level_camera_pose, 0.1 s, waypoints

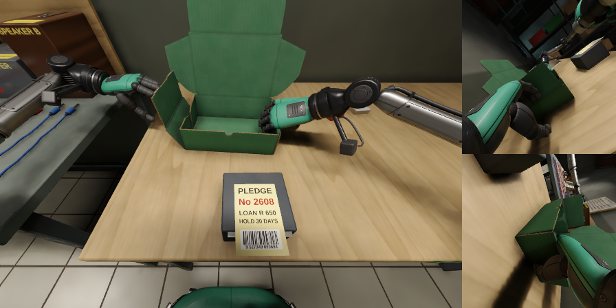R 127 309 360, -8 84 53, -100 -5 -6, 5, tips 14 41 123, 21 63 124, 4 61 124, -13 60 121, -27 63 109. L -210 257 381, 59 80 -3, -80 59 5, 62, tips 15 -8 124, 21 -86 125, 4 -85 125, -12 -86 122, -28 -88 109. Base. Head 0 30. Camera 334, 0 76 65, 100 0 0
R532577340492584553400495494005t500500500i500500500m500500500r500500500l500500500 L447564345559580497420559505062t500500500i500500500m500500500r500500500l500500500 B500500500 E500500

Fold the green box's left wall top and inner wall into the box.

R532583341492583555400495493000t503514495i500499499m500499499r500499500 L456565345567574496426567504062t500499500i500499500 B500500499 E498498
